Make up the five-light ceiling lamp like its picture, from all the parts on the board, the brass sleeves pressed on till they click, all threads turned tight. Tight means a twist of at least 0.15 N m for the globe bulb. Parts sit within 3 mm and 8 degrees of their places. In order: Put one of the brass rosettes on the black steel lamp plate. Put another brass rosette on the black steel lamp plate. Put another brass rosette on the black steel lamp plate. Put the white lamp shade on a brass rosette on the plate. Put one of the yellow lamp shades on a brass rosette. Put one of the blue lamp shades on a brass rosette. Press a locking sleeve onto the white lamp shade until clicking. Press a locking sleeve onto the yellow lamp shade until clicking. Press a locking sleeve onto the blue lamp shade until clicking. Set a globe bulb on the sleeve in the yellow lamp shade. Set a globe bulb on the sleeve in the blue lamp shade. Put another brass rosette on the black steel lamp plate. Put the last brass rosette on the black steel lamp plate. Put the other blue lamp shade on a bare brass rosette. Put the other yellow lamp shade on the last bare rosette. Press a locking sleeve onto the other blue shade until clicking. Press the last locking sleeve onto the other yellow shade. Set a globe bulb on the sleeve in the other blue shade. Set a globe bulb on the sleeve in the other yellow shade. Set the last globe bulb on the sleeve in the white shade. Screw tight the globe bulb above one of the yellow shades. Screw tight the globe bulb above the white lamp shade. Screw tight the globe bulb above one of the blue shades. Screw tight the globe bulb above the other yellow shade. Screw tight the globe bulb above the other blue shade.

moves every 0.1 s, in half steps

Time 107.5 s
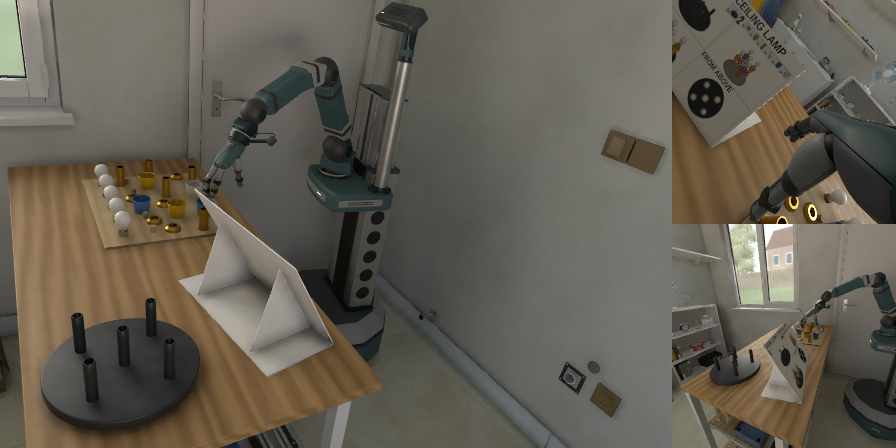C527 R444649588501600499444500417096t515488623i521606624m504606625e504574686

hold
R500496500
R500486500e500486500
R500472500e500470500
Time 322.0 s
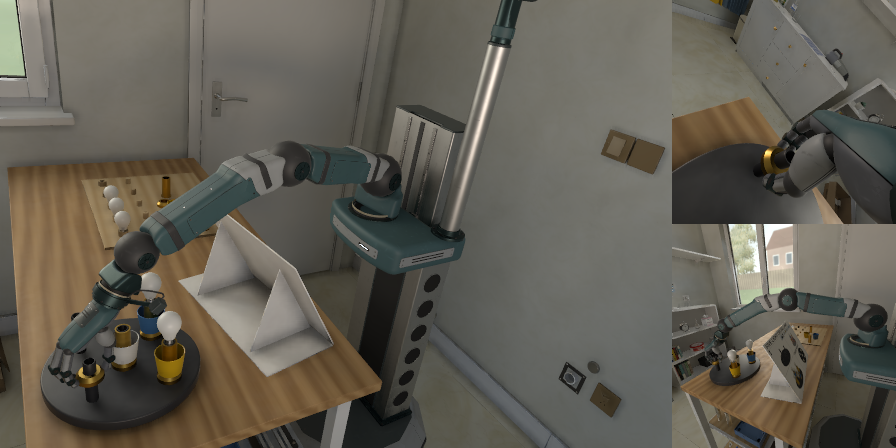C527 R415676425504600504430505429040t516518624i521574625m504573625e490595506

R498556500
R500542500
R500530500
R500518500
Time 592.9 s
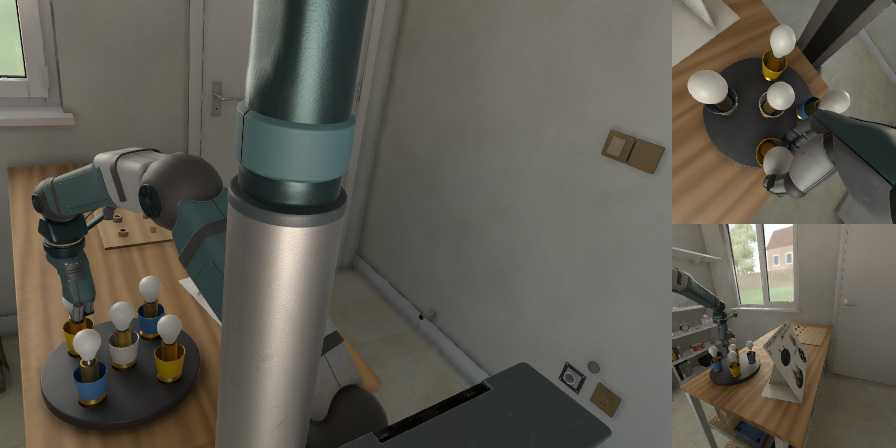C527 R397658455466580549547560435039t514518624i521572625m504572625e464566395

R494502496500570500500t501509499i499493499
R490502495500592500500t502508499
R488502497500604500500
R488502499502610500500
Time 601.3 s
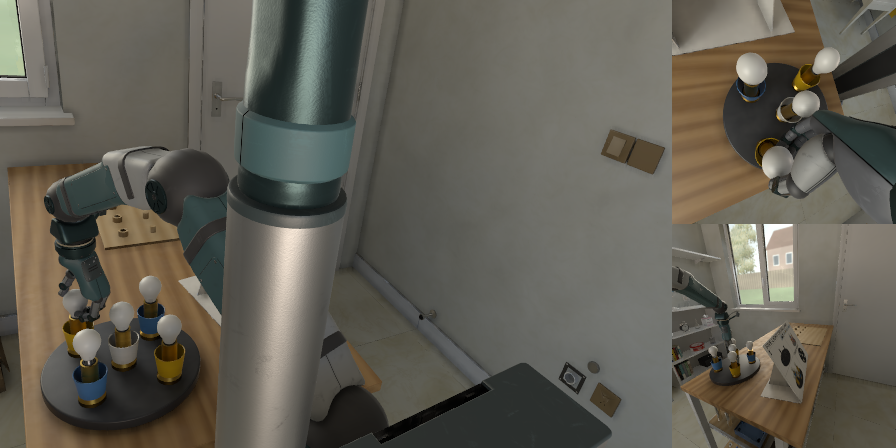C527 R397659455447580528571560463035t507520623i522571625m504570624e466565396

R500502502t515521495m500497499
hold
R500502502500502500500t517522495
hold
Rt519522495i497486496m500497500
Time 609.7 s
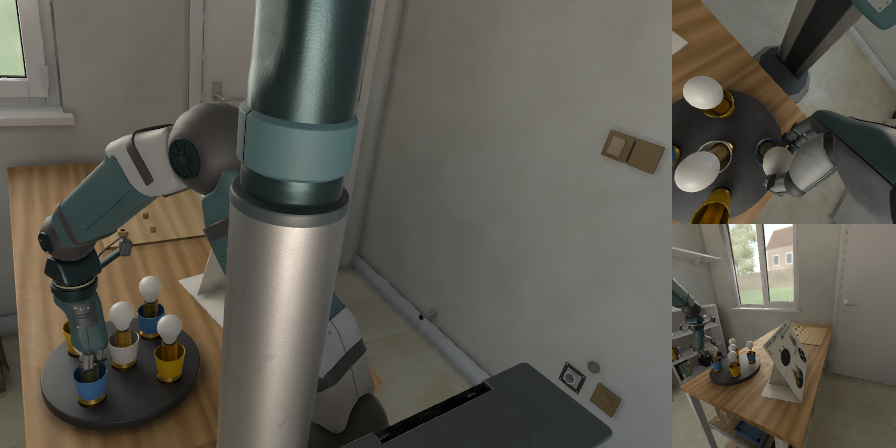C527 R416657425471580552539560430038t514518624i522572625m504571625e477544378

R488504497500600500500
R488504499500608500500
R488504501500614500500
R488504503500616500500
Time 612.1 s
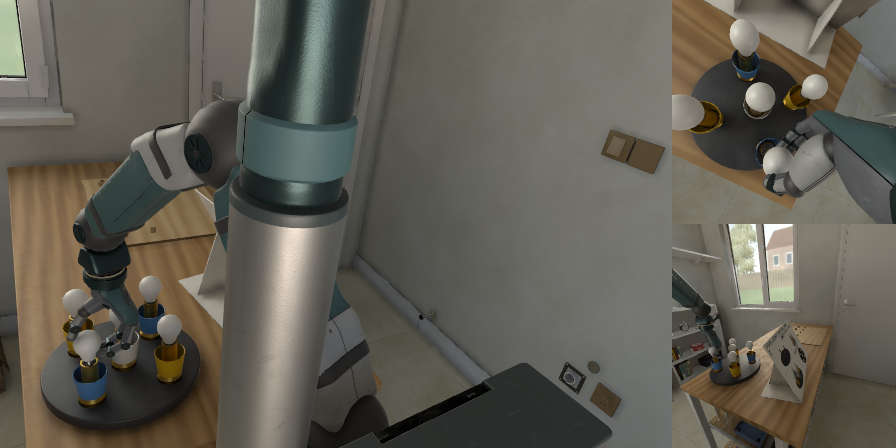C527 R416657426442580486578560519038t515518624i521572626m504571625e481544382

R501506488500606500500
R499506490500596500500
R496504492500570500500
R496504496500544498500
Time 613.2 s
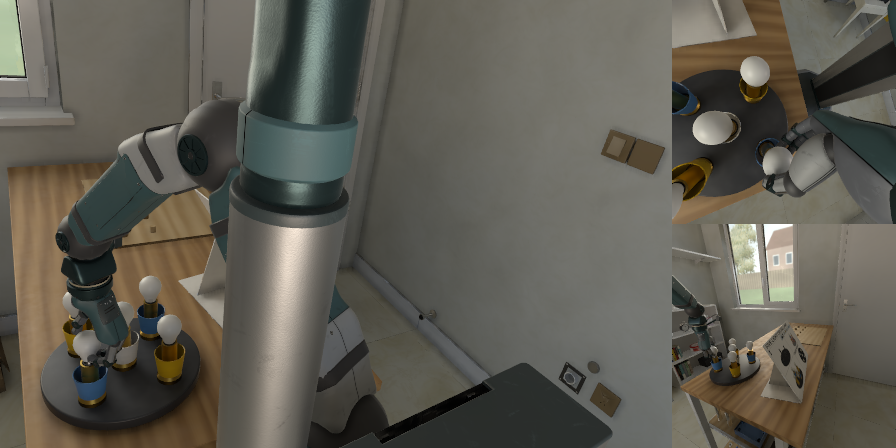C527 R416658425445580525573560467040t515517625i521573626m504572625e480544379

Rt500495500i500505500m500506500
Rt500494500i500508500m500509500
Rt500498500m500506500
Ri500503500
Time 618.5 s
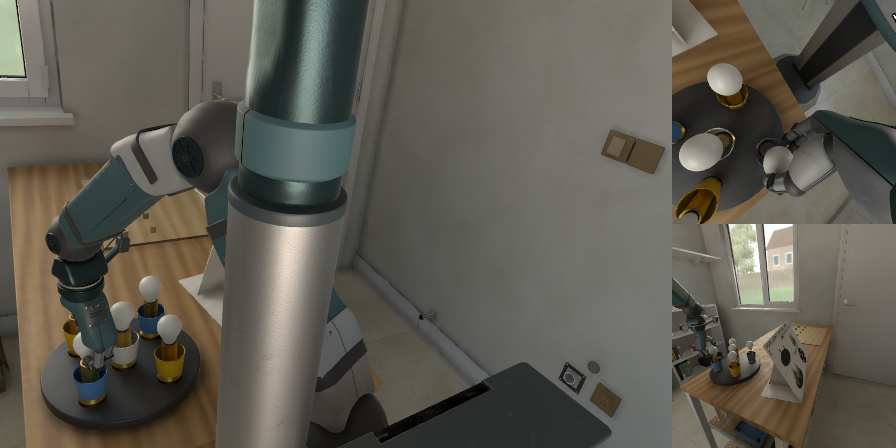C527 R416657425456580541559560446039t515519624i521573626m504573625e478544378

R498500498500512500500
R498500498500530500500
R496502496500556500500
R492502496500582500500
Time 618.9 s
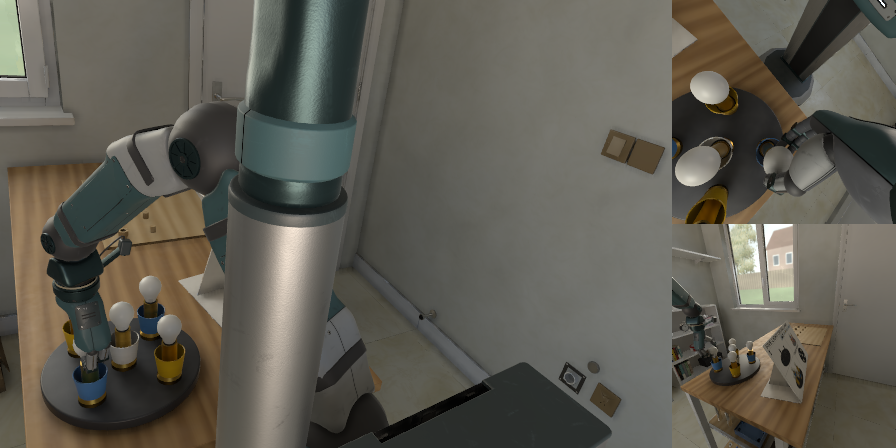C527 R416657425467580550545560434038t515519625i522573626m504572625e477545378

R488502495500600500500
R488502497500608500500
R488502499500612500500
R488502503500612500500
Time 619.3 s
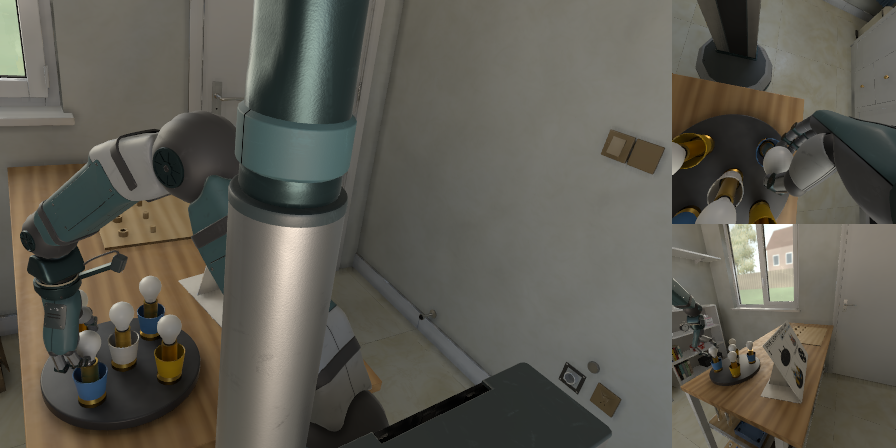C527 R415657425512580559486560421038t515519625i522572626m504572625e473548380

R488502505502614500500
R490502507502614500500
R491502510502612500500
R493502512502612500500
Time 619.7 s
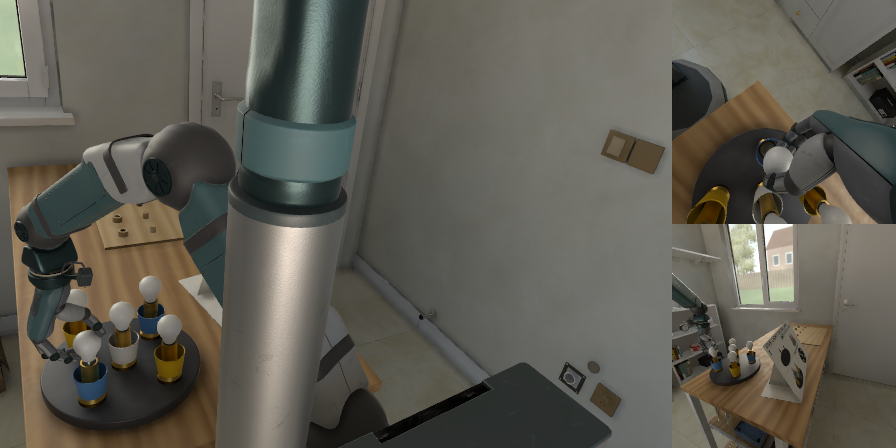C527 R414658425552580531432561458038t515519625i522572626m504572625e469553383

R497502512502612500500
R499502512502612500500
R501502514500612500500
R505502512500614500500
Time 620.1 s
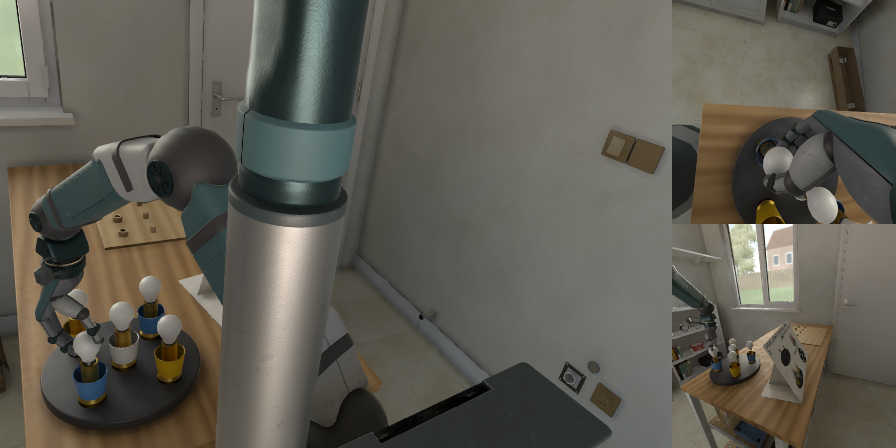C527 R414658426558579482424561523038t515519625i522572626m504572625e470555387

R507502510500612500500
R509502511500614500500t503515497i499491498
R512502507500614500500
R512502505500614500500
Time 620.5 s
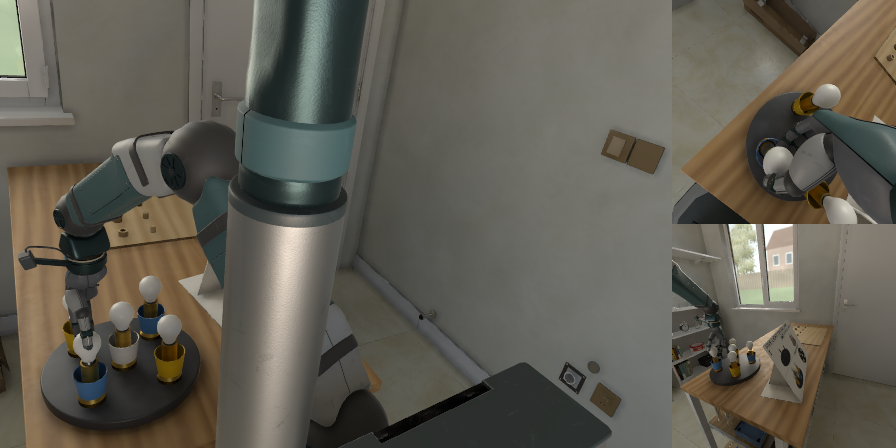C527 R414658426526580445466560572038t515519625i522572625m504572625e473552389

R512502503500612500500
R514502501500612500500
R512502497500612500500
R512502495500614498500
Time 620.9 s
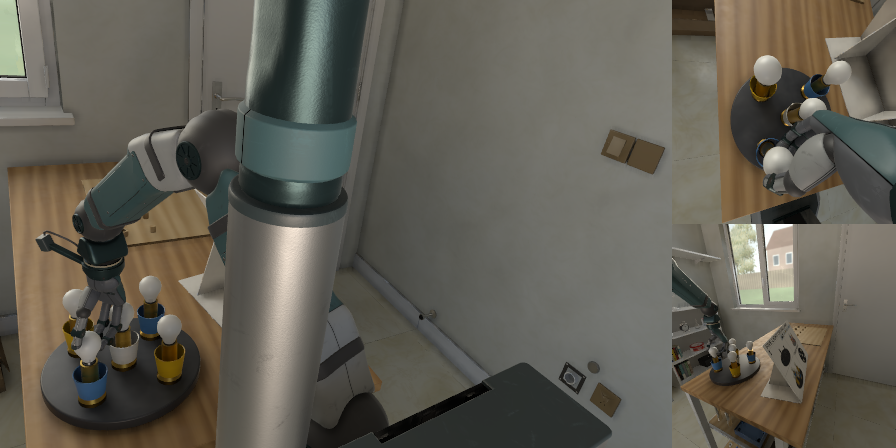C527 R415658427477580445530560574038t515519624i522572625m504572625e478548386

R510502493498614498500
R509502490500612498500
R507502488500612500500
R503502486500612500500
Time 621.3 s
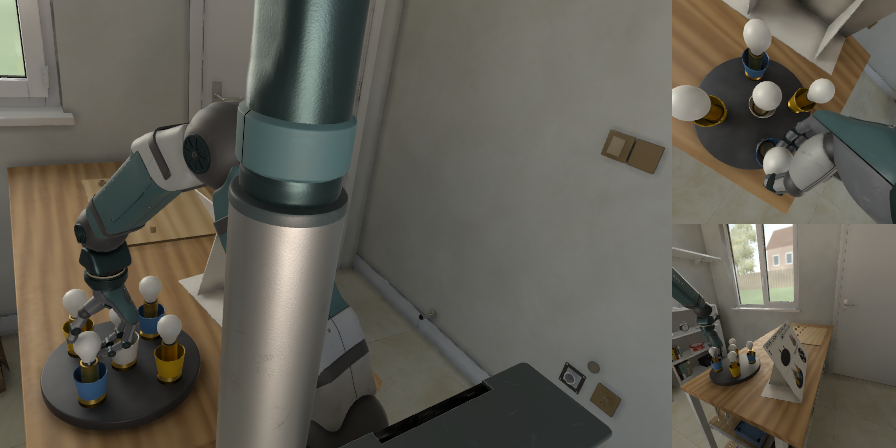C527 R416658426443580480575560527038t515519624i522572625m504572625e480545382

R501502488500606498500
R499502490500594498500
R498502492500568500500
R498502496500542500500
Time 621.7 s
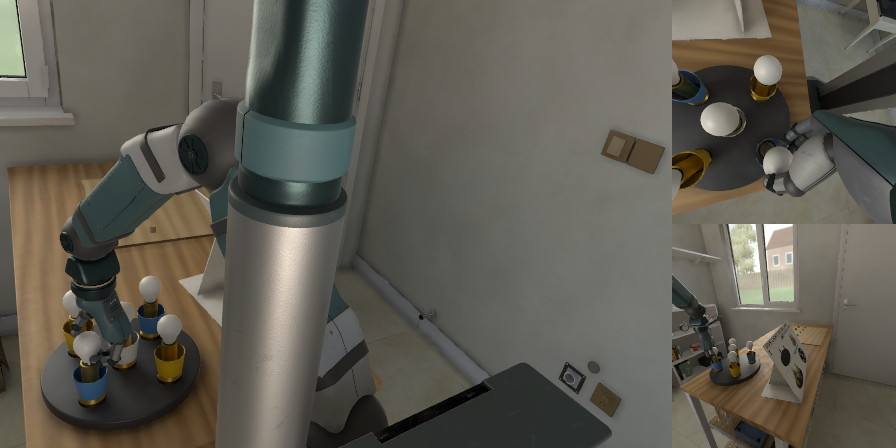C527 R416658425443580520576560474038t515519624i522572625m504572625e480544380

R498502498500520500500
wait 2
R498502502500500500500t502511499i499493499m500498500
Rt501504500i500498500m500499500
Rt500499500i500501500m500501500
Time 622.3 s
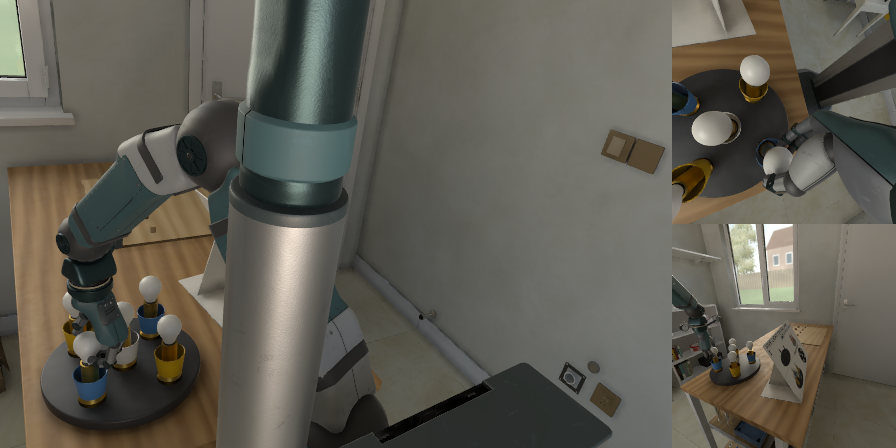C527 R416658425446580525573560467039t515518625i522572626m504572625e479544379

Rt500497500i500503500m500503500
R498500500t500495500i500505500m500505500
Rt500494500i500508500m500508500
Rt500497500i500506500m500506500
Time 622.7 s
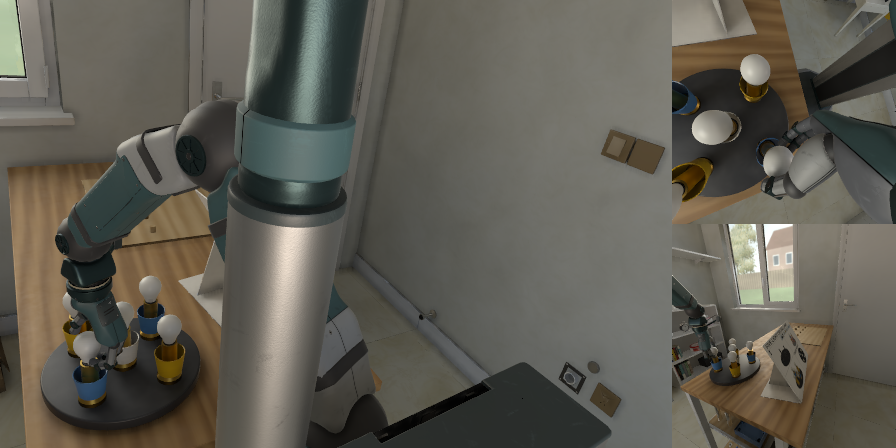C527 R416658425445580525573560467051t515513625i522579626m504578625e479544379

Ri500503500
R500500502500498500500t500501500
R502500502500486500500
R502498504500470500500
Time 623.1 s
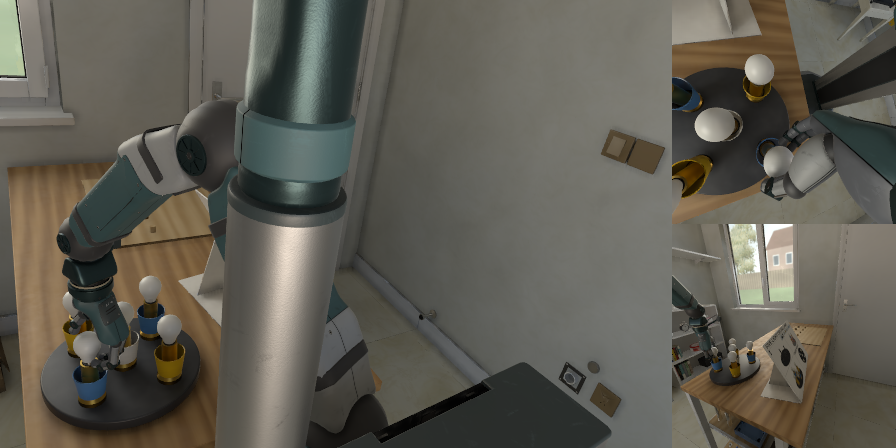C527 R416658425444580521575560472053t515513625i522581626m504580625e479544380

R502498506500444500500
R499498510500418500500
R499500512500400500500
R497500512500392500500
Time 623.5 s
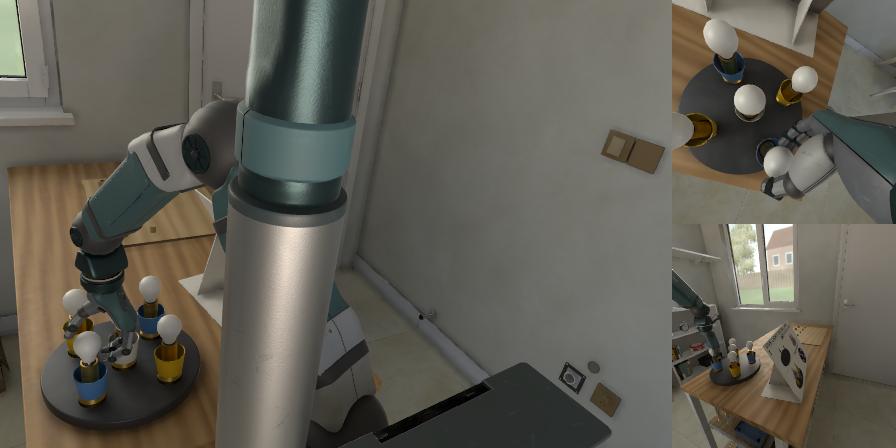C527 R416658426442580484577560521053t515513625i522581626m504580625e480544382

R493500510500388500500
R491500510500386500500
R490500507500386500500
R490500505500388500500
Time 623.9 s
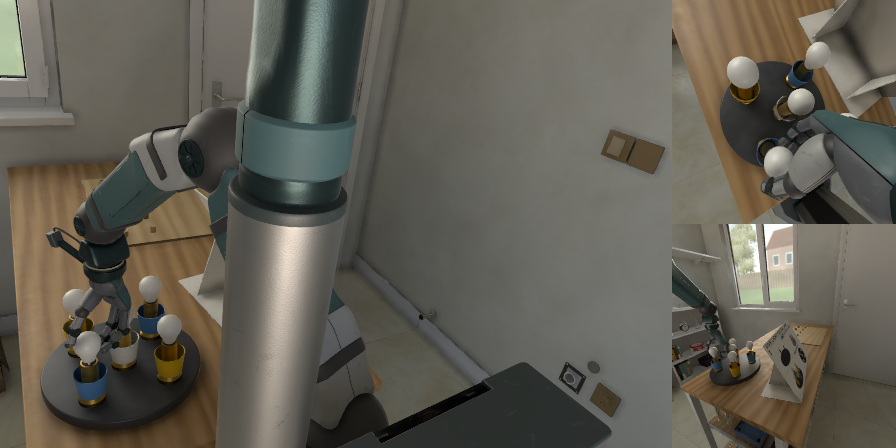C527 R415658426474580446536560571053t515513625i522581626m504580625e478547386

R490500503500388502500
R488500499500386502500
R488500497500388500500
R488500495500388500500
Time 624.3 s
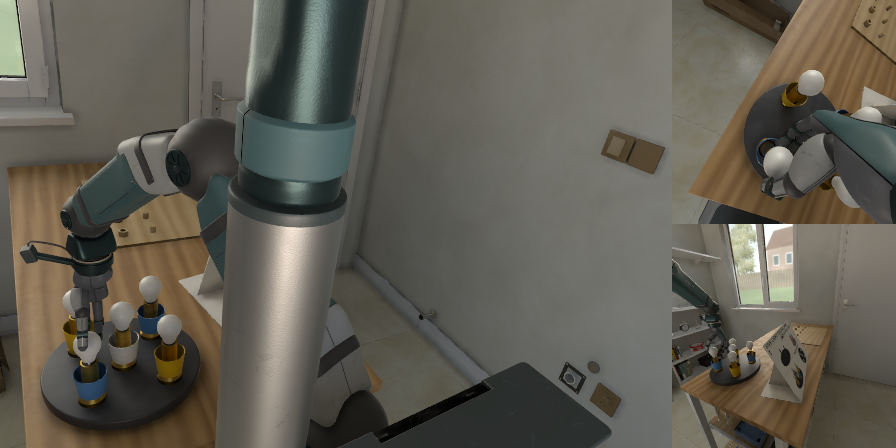C527 R414658426522580444471561574053t515513625i522581626m504580625e474552388

R490500491500386500500
R493500490500388500500
R495500490500388500500
R497500490500386500500
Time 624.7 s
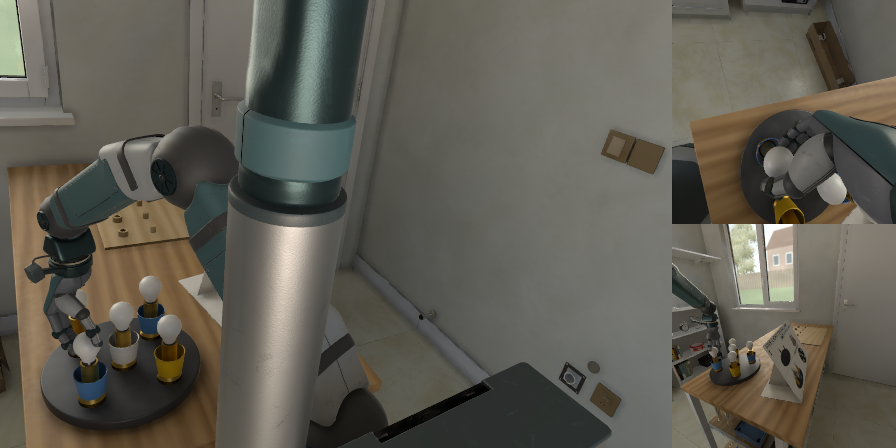C527 R414658425557580479425560528053t515513625i522581626m504580625e470554388

R499500488500388500500
R501500486500388500500
R505498488500388500500
R507498490500388500500
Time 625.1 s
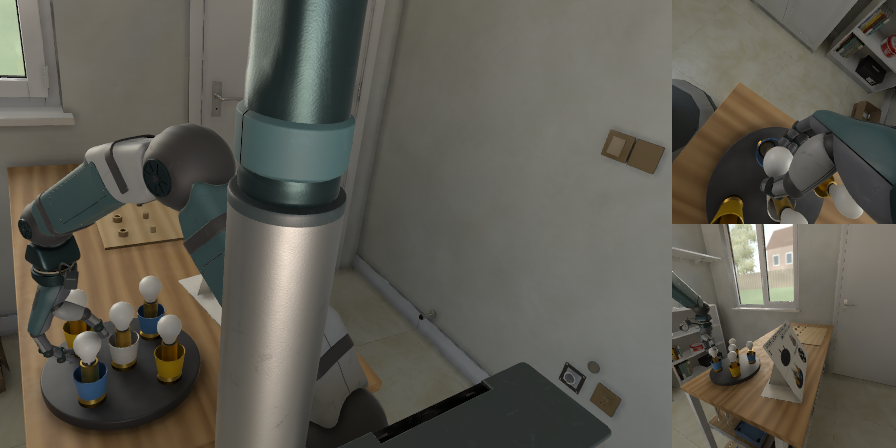C527 R415658425553580528429560463053t515513625i522581626m504580625e469553384

R509500490500388500500
R510500493500386500500
R512500495500388500500
R512500499498388498500
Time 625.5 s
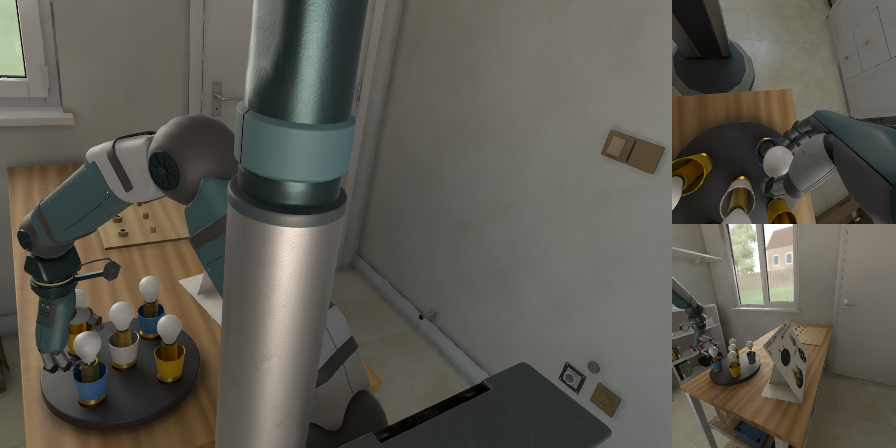C527 R415658425521580556472560425053t515513625i522581626m504580625e472549380

R512500501498386498500
R512500503500388500500
R512500505500396500500
R510500505500406500500
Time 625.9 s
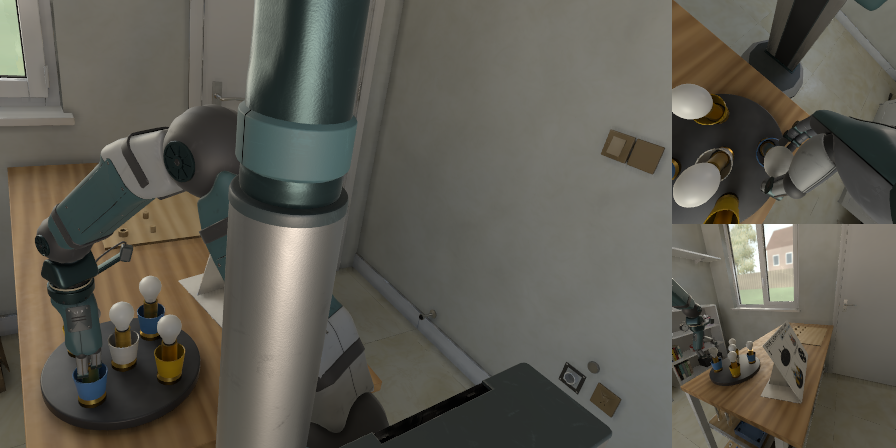C527 R416658425469580552541560431053t515513625i522581626m504580625e476546379

R506500504500432500500
R504500504500458500500
R502500502500480500500
hold
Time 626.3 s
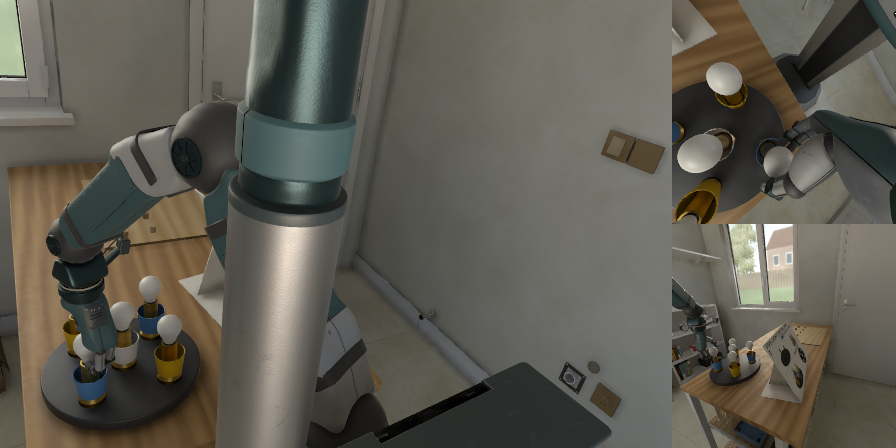C527 R416658425456580541558560446053t515513625i522581626m504580625e478544379

R500500500500498500500
R500500500
hold
Rt500505500i500495500m500495500
hold
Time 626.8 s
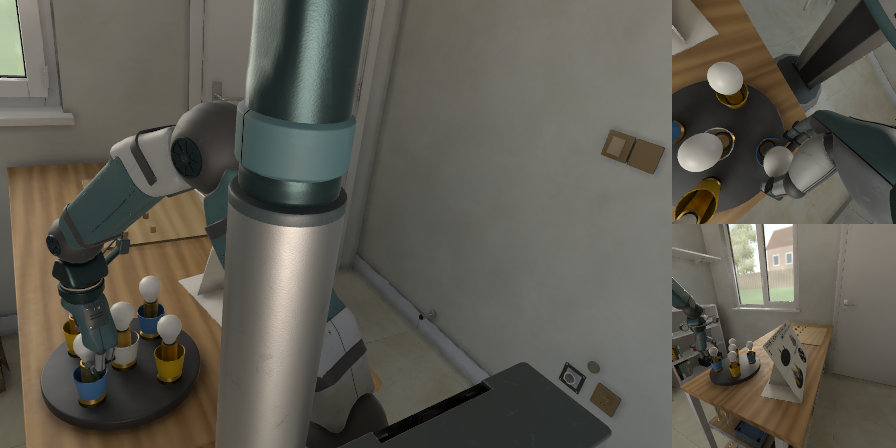C527 R416658425456580541559560446051t515514625i522580626m504580625e478544379

Rt500505500i500495500
Rt500505500i500494500m500495501
Ri500494500m500495501
Rt500499500i500499500m500495500
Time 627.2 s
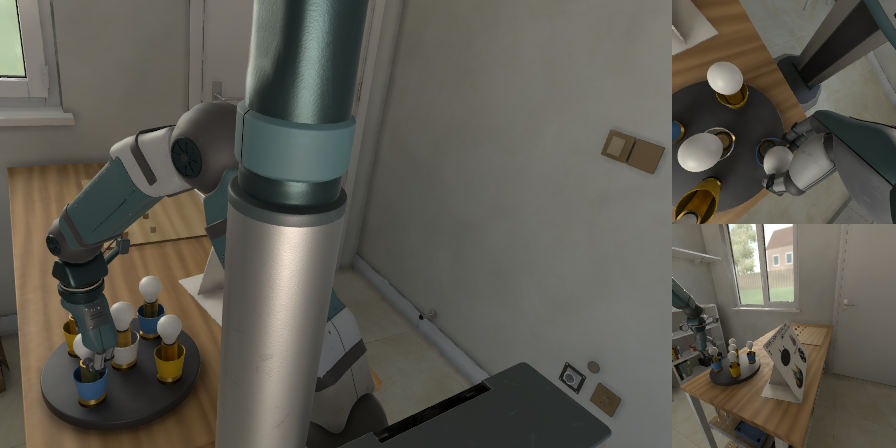C527 R416658425456580541559560446041t515518625i522574626m504573626e478544379

Rt500503499i499497499m500499499
Rt500509499i499494499m500498499
Rt501514497i499491498m501497498
Rt501513498m501496499
R500500500500504500500t501513498m500495499
R498500498500514500500i500491498m500495499
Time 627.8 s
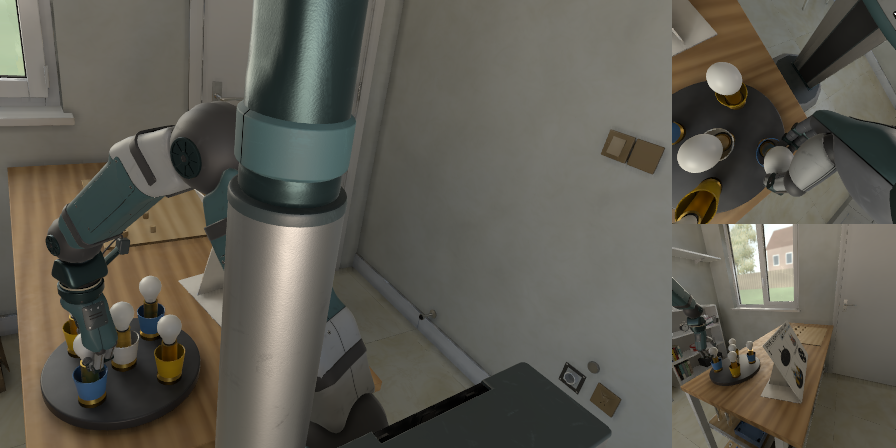C527 R416658425457580542558560444038t515519624i521573625m504573625e478544379

R498500496500530500500
R496500496500556500500t501514497i500490498
R492502496500580500500
R490502495500598500500
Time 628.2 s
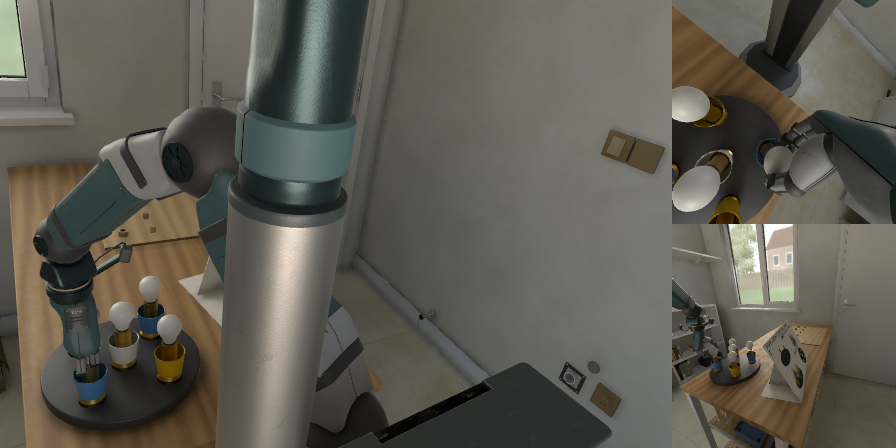C527 R416658425481580557527560424038t515519624i522572625m504572625e476546379

R488500497500608500500
R486500499502614500500
R488502501502614500500
R488502505502612500500
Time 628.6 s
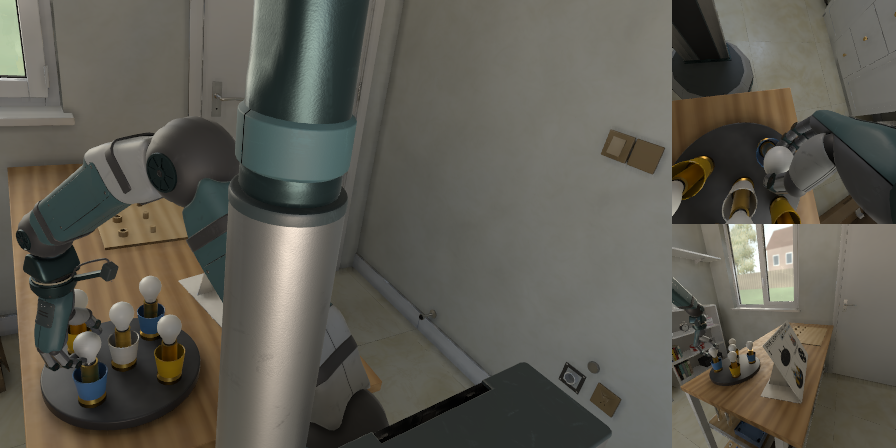C527 R415659425530580552462560430038t515519624i522572625m504572625e471550381

R490500507502612500500
R491500510502612500500
R493500510502612500500
R495502512502614500500
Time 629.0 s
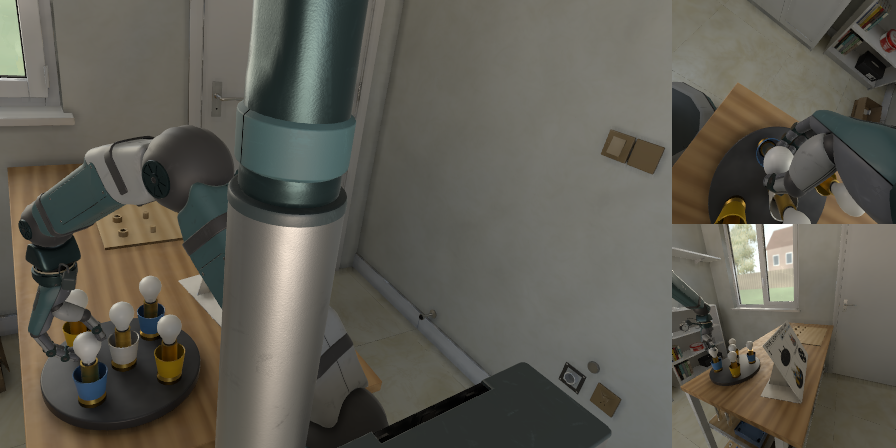C527 R414659425559580514423561481038t515519624i522572625m504572625e469554385

R497502512502614500500
R499500512502612500500
R503500512500612500500t503515498
R505500512500612500500
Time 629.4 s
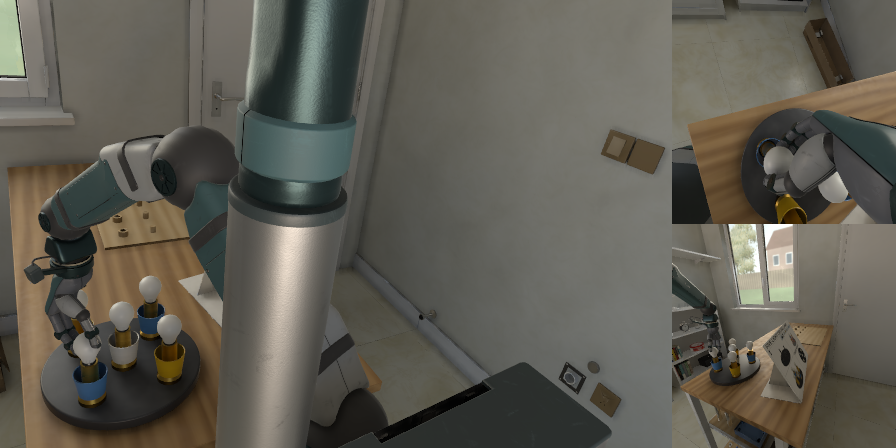C527 R414659426550580466434561545038t515519624i522572625m504572625e470555388

R507500510500614500500
R510500509500614500500
R512502507500614500500
R512502503500612500500
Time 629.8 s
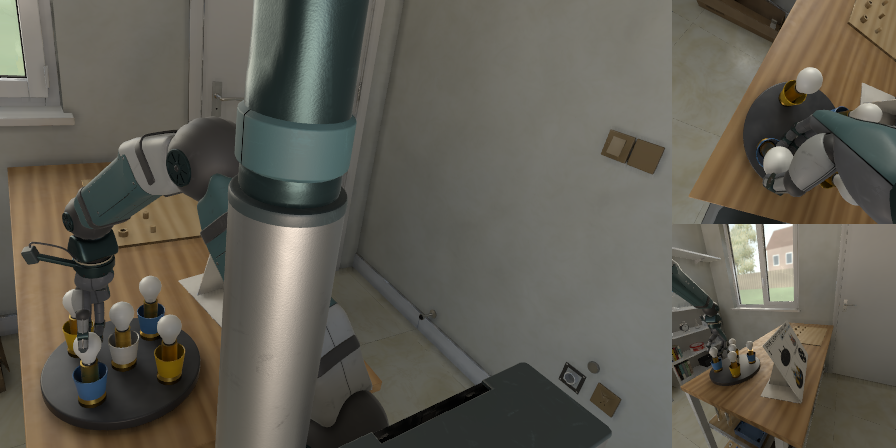C527 R415659426507580440490560579038t515519625i522572625m504572625e474552389

R512502501500612500500
R512500499500612498500
R512500495500612498500
R510502493500612500500
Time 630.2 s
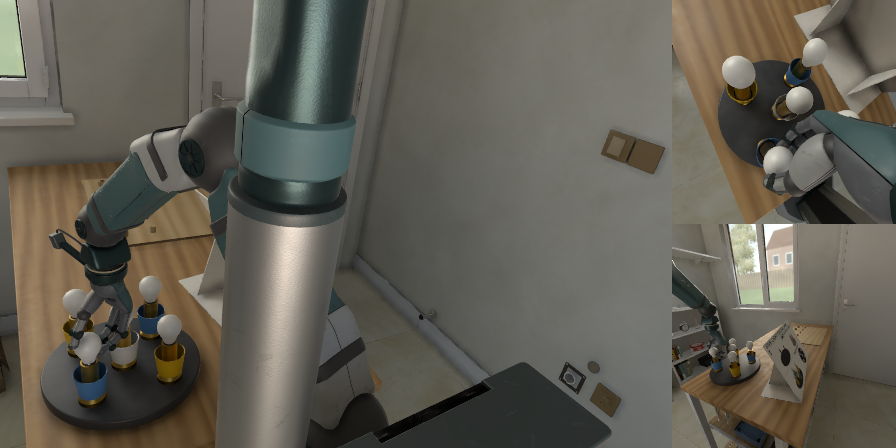C527 R416659426461580454552560561038t515519625i522572625m504572625e478547386

R509502490500614500500
R507502490498614498500
R503502488498612498500
R501502488500604500500
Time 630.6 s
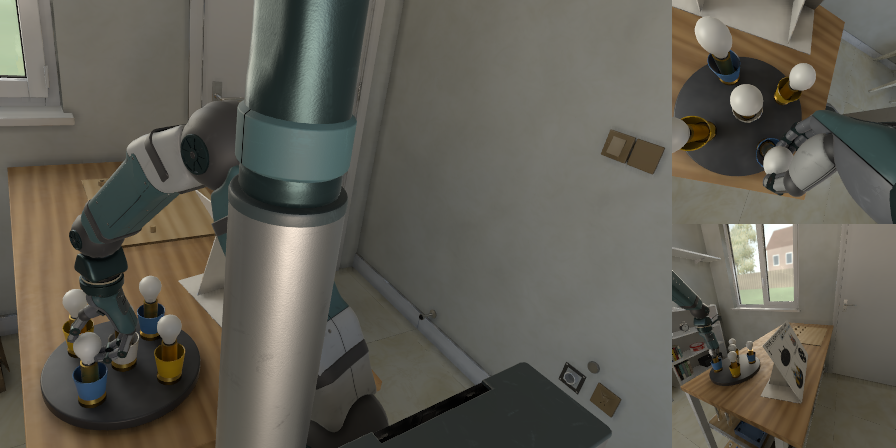C527 R416659426440580498580560503038t515519625i522572625m504572625e480544382

R499502490500592500500
R498502494500570498500
R498500496500544498500
R498500498500520500500
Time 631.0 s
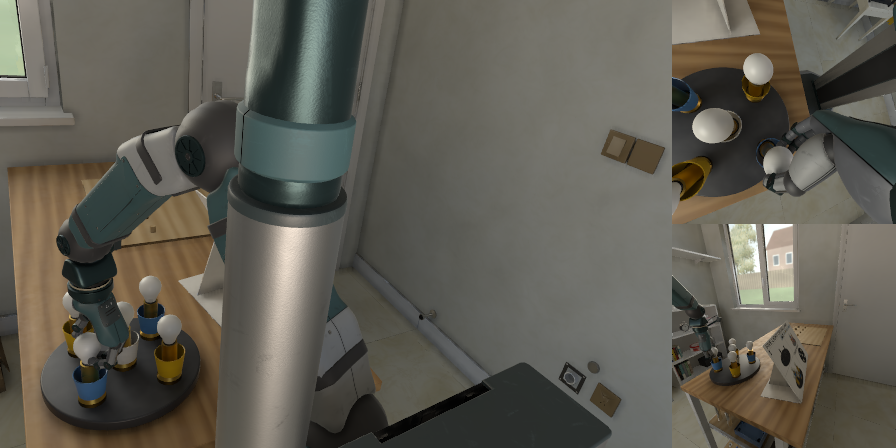C527 R416659425445580524573560468038t515519625i522572625m504572625e479544380

R500502500500506500500
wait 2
Rt501508499i499496500m500498500
Rt501500500i500500501m500499500
Rt500498500i500502500m500502500
Rt500496500i500504500m500504500
Rt500494500i500507499m500509500
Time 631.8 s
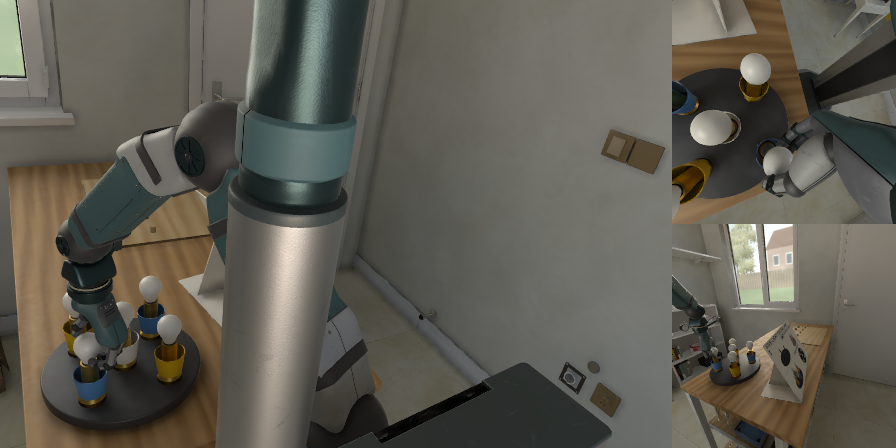C527 R416659425446580525573560467043t515516625i522574626m504574625e479544380

Ri500507500m500507500
R500498500t500498500i499504500
hold
R500498502500492500500t500501500
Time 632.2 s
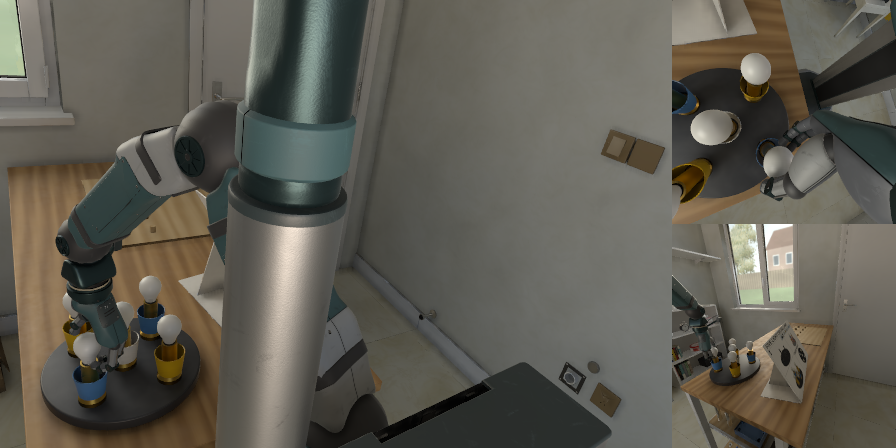C527 R416659425446580525573560467054t515512625i521581626m504581625e479544380

R500498502500480500500
R502498506500458500500
R502500508500430500500
R499500510500406500500
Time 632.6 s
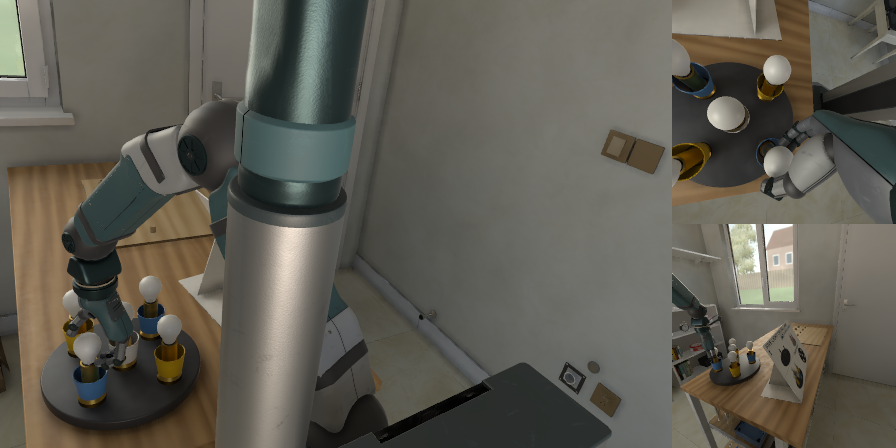C527 R416659426441580506580560491053t515513625i521580626m504581625e480544381

R497500512500394502500
R495500512500388502500
R493500510500386500500
R491500510500390500500
